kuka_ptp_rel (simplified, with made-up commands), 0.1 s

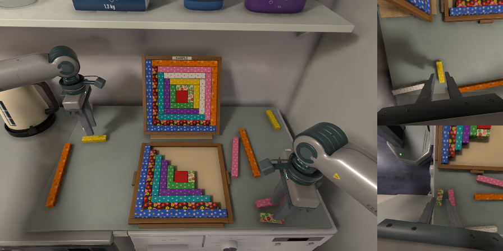R joints 76 78 -79 117 -94 89 -53, 473 -463 930, 0 0 -100, 100 5 0, 33. L joints 84 28 -84 83 84 -92 -21, 685 160 929, 0 0 -100, -97 -25 0, 33. Torso joints 706. Base. Camera 175 -251 1492, 71 8 -70, 13 -99 2

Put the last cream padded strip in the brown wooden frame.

R: PTP_REL {A1 0.03, A2 0.06, A3 0.02, A4 0.18, A5 0.00, A6 0.03, A7 0.12}
L: PTP_REL {A1 0.01, A2 0.12, A3 0.02, A4 0.21, A5 0.00, A6 0.00, A7 0.09}
SET_base({forward 0.3, left -0.4, turn_left -0.02})
